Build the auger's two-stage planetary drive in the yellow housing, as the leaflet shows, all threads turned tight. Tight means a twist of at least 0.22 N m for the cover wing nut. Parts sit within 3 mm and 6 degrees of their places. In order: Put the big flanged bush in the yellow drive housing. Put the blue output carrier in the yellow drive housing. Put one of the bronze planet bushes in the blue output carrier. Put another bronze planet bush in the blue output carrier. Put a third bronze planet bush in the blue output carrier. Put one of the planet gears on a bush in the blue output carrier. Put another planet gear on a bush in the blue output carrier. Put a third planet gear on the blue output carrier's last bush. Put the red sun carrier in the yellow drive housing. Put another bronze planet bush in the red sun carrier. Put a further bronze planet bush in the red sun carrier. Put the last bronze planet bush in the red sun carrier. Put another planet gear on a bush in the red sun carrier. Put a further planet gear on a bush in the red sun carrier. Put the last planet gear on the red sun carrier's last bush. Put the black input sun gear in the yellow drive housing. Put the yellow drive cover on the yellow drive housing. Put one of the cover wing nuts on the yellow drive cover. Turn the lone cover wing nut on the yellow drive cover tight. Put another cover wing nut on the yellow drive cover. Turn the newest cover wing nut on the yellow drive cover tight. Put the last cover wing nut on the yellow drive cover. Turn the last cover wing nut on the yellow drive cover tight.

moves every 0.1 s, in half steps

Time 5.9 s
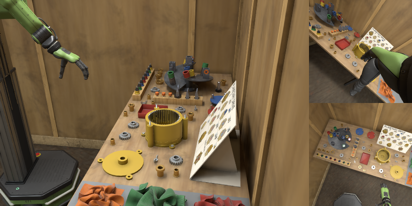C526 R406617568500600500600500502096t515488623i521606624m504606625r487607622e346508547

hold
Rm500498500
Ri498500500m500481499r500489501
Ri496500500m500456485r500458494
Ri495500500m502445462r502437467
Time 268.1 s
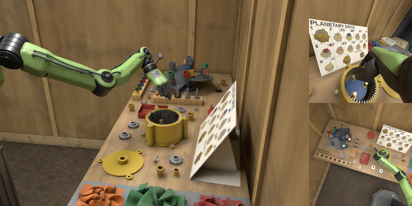C526 R513642565530595502541488409009t515529625i515564626m506543574r490540566e447610527

R486476518487464504500
R484478518485464504500
R479480520485464504500
R477488521485466506500
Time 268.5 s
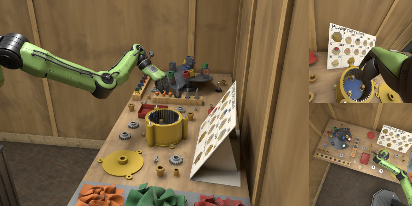C526 R509638569527596499563481425009t515529625i515564626m506543574r490540566e448610523

R475494525485466508500
R472498527485466508500
R470500526485466508500
R469502524485466508500
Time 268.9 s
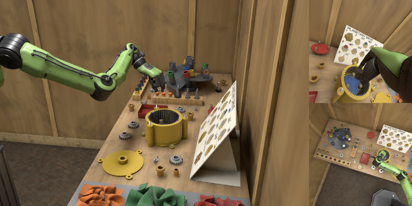C526 R503638574522597495581478446009t515529625i515564626m506543574r490540566e447612522

R467500524485466508500
R467500524485466506500
R467500522485466506500
R467500520483466506500
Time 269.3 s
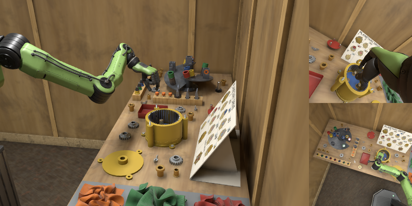C526 R496638578520597489593477470009t515529625i515564626m506543574r490540566e446614520

R467500520483466506500
R465500518483466504500
R466500516483466504500
R466500516483466504500
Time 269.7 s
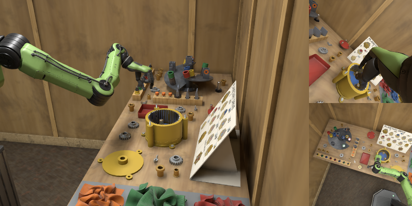C526 R489638581521596482598478498009t515529625i515564626m506543574r490540566e445616519

R466508514483466504500
R468524514483466504500
R472540513483464504500
R474554511483464506500
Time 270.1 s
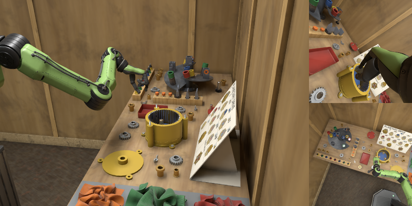C526 R482643583524594475595482525009t515529625i515564626m506543574r490540566e443620517

R474562511483466506500
R473566509483466506500
R471566506485466506500
R467566504485466506500
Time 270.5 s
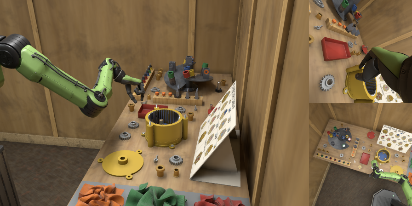C526 R477657584527591470586490550009t515529625i515564626m506543574r490540566e438626513

R467564502485466506500
R468562500487468504500
R472554498489472505500
R476540499492478503500
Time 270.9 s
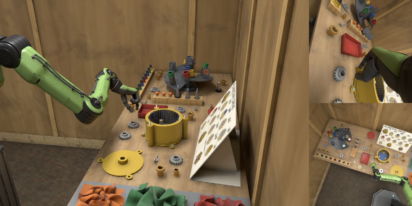C526 R471669584532589468573499568009t515529625i515564626m506543574r490540566e434631509

R484526500496486501500
hold
R498504502500498500500
hold
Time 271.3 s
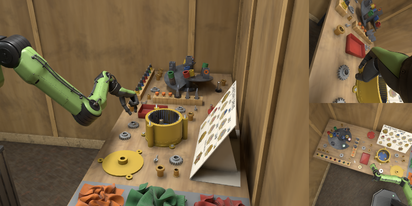C526 R470672584533589469570500572009t515529625i515564626m506543574r490540566e433632507

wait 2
Rt500494500i500506500
Rt500486500i500515500
Rt500478500i500522500
Rt500481500i499519500
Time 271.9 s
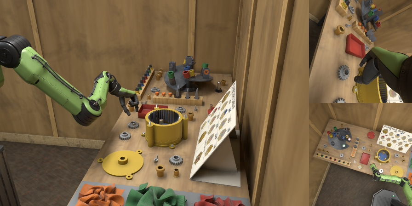C526 R470672584532589469570500572029t515517625i515578626m506543574r490540566e433632507

hold
hold
Ri500501500
hold
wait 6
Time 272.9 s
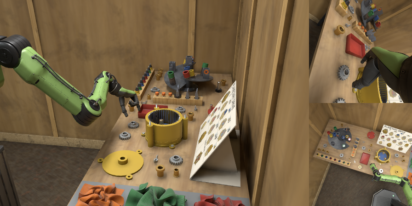C526 R470672584532589469570500572047t515505625i515589626m506543574r490540566e433632507

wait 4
R498504500500498500500
R496518499500492500500
R494534499500484500500
R494550499500476500500
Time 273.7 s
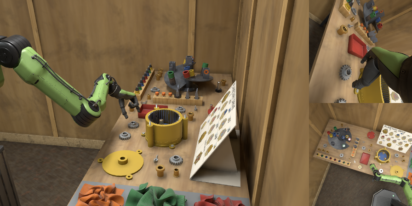C526 R469675584534589470565500576047t515505625i515589626m506543574r490540566e432633505

R494554499500474500500
R496546499500478500500
R496536499500484500500
R498530500500488500500
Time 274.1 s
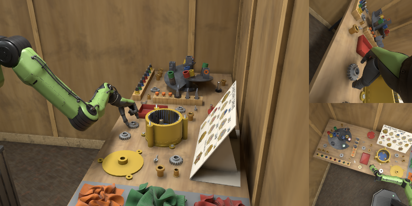C526 R468685584539589476553500585047t515505625i515589626m506543574r490540566e430634501

R498526500500490500500
R498524500502490500500
R498520500500492500500
R500510500500496500500
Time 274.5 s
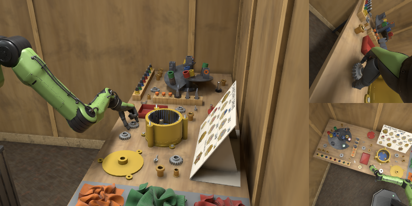C526 R468690584540589479546500589047t515505625i515589626m506543574r490540566e429635500

hold
Ri501499500
Rt501506500i501494500m500500498r500500498
Rt501512500i501488500m500500497r500500497
Rt502521499i502479499m500500497
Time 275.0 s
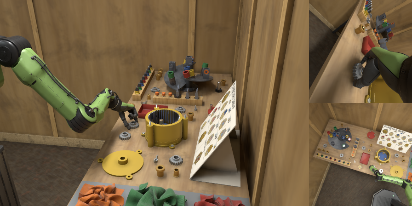C526 R468690584540589479546500589037t515511625i515582626m506544572r490540564e429635500

R500496500500502500500t502525497i502476497m500500497r500500497
R500482500500508500500t502525495i502476495m500500497r500500497
R500460502500516500500t501525495i502476495m500500497
R503434506500524500500i502475495m500500497r500500497
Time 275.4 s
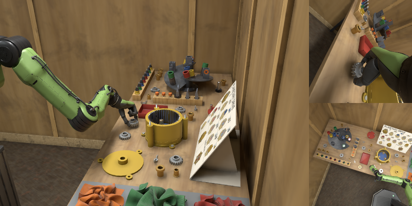C526 R468685584538589476553500585031t515515624i515578625m506544568r490540561e430634501

R505416509500532498500i503476495m500500497
R505404509500536498500m500500497r500501497
R503404504498536500500
R500408500498534500500m500501497r500501498
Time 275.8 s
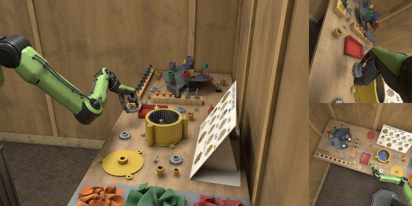C526 R469666585531589467573500569031t515515625i516578626m506544565r490541557e433632509

R498420498500530500500
R497440496500522500500
R497462494500514500500t502524495i501476495r500501499
R499482496
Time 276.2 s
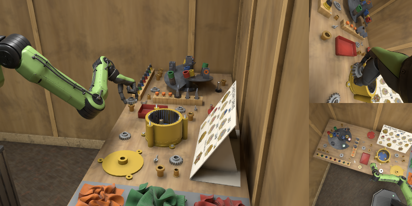C526 R468655584526589463582500558032t515515624i516578626m506545563r490542556e435629515

hold
hold
hold
B500500506
B500500519
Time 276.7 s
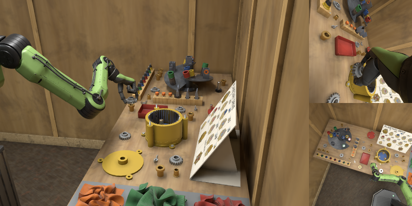C526 R468655585526589463582500558032t515515624i515578625m506545563r490542556e435629516

B500500536
R498498504 B500500551
B500500563
B500500570
